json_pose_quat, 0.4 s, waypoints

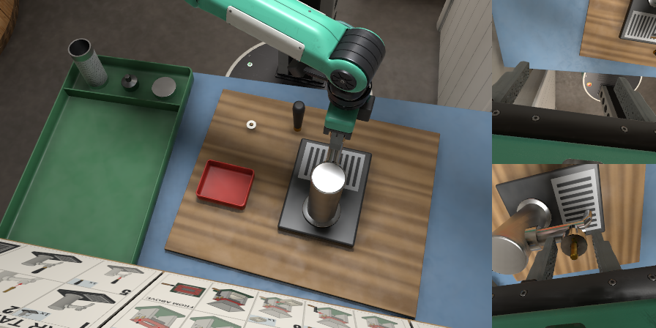R 554 209 1004, 0 0 -100, -100 1 0, 45. L 499 469 1219, 0 0 -100, 0 -100 0, 110. Camera 1019 225 1785, -41 -19 -89, -30 95 -6
{"right": {"position": [0.554, 0.209, 1.004], "rotation": [0.001, -0.704, 0.710, 0.000], "gripper": 0.045}, "left": {"position": [0.499, 0.469, 1.219], "rotation": [0.000, 1.000, 0.000, -0.001], "gripper": 0.110}}

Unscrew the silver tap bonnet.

{"right": {"rotation": [0.000, -0.351, 0.937, 0.000]}, "left": {"position": [0.499, 0.468, 1.219], "rotation": [0.000, 1.000, 0.000, 0.000]}}
